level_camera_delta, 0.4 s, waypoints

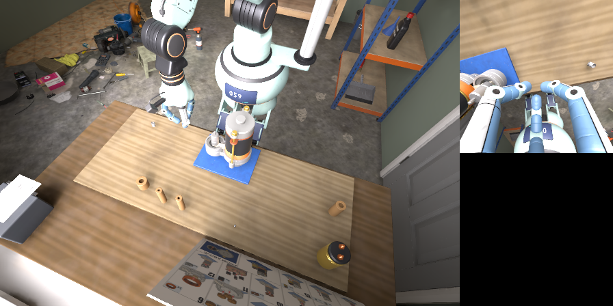R -126 517 481, 3 100 -2, -41 3 91, 18, tips 0 -18 146, 14 8 145, -14 8 146. Base. Camera 1438, 3 82 57, 100 -4 0

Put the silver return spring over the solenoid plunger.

R373554566502500503505t500499501i502502501m497502501
